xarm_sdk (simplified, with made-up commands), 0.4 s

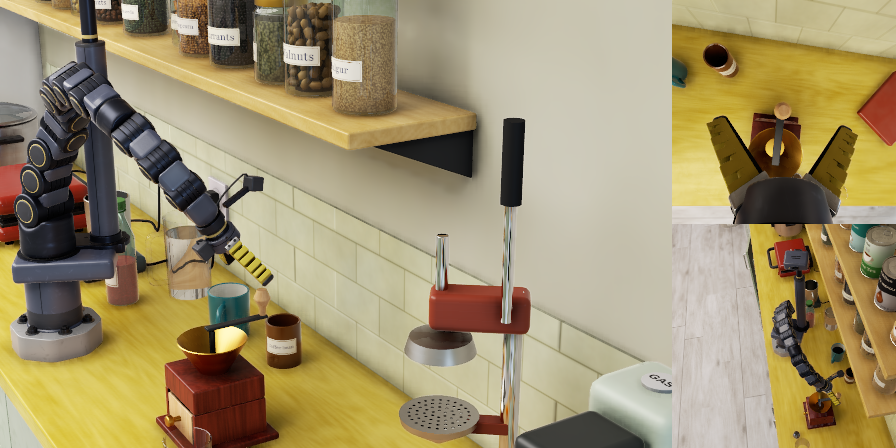R 344 356 260, -20 52 -83, 91 42 5, 86. Camera 1973 319 885, -94 10 -32, 11 99 -1
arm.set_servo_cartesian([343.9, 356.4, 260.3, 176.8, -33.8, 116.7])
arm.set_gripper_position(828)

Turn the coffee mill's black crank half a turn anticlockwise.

arm.set_servo_cartesian([336.8, 365.4, 235.7, 177.0, -33.6, 117.4])
arm.set_gripper_position(523)
